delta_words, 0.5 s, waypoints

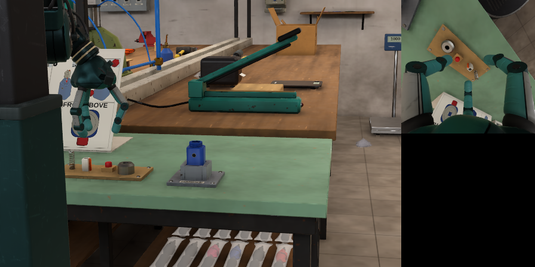R -240 276 1433, 0 100 0, -100 0 -2, 69, tips 0 -43 151, 37 21 152, -37 21 152. Base. Camera 393, 0 20 98, 100 2 0

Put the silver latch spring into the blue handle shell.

R down 35 open 1t500500500i500501500m500501500 B500500500
